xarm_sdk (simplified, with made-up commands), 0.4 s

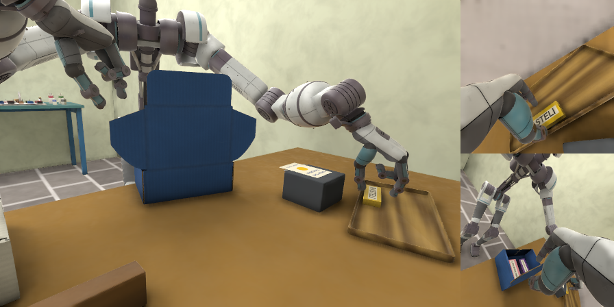R 730 -156 258, -6 34 -94, -70 66 28, 23, tips 21 28 153, 22 88 155, 9 55 93. L 889 477 40, -10 12 -99, -80 -61 0, 33, tips 21 -21 153, 22 -95 155, 9 -55 93. Base. Camera 1323 -150 276, -89 40 -24, 40 92 4
right.set_servo_cartesian([730.4, -156.4, 257.6, 163.5, 11.2, -136.9])
right.set_gripper_position(167)
right.move_thumb(21.4, 27.8, 152.9)
right.move_index(22.1, 88.3, 154.9)
right.move_middle(9.0, 54.9, 93.2)
left.set_servo_cartesian([888.7, 476.6, 39.6, 179.8, 9.0, -52.7])
left.set_gripper_position(239)
left.move_thumb(21.1, -20.8, 153.2)
left.move_index(21.6, -94.9, 154.6)
left.move_middle(8.8, -54.5, 93.0)
base.move(0.0, 0.0, 0.0)

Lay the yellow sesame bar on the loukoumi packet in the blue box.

right.set_servo_cartesian([730.3, -156.4, 257.4, 163.4, 11.2, -136.9])
right.set_gripper_position(165)
right.move_thumb(21.2, 28.0, 153.0)
right.move_index(22.0, 87.7, 154.9)
right.move_middle(8.9, 54.9, 93.3)
left.set_servo_cartesian([888.7, 476.6, 35.6, 180.0, 8.9, -52.7])
left.set_gripper_position(238)
left.move_thumb(21.1, -20.5, 153.2)
left.move_index(21.4, -95.2, 154.6)
left.move_middle(8.7, -54.7, 93.3)
base.move(0.0, -0.1, 0.0)
